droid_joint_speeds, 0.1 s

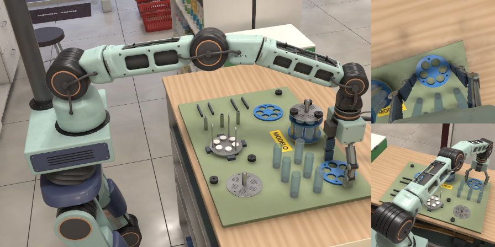R joints 14 76 -12 34 12 71 -19, 697 -213 28, 1 0 -100, -4 -100 0, 106. Torso joints 439. Base. Camera 148 -1032 832, 13 82 -56, 98 -20 -7

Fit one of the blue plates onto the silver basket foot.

[0.00, 0.00, 0.00, 0.00, 0.00, 0.00, 0.00, 0.36, 0.000, 0.000, 0.000, 0.00]
